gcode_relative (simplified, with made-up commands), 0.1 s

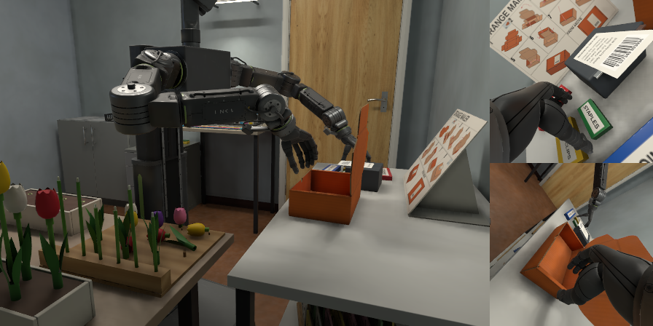R 515 -172 196, 31 3 -95, 4 100 4, 40, tips 13 13 105, 18 66 105, 3 66 105, -11 66 102, -23 68 91. L 545 350 95, 0 0 -100, -99 11 0, 79, tips 13 7 104, 18 -85 106, 4 -85 105, -10 -86 102, -23 -85 87. Base. Camera 819 -1019 413, -47 85 -23, 88 48 0

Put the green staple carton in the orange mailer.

T1 G91 G1 X0.0 Y0.0 Z0.0 A0.0 B0.0 C0.0 S39.5
T2 G91 G1 X-1.3 Y-5.3 Z-2.9 A0.0 B0.0 C0.0 S70.7
T2 M100 (thumb) 0.0 -2.5 -0.1
T2 M100 (index) 0.0 2.0 0.0
T2 M100 (middle) 0.0 2.6 0.0
T2 M100 (ring) 0.0 2.1 0.0
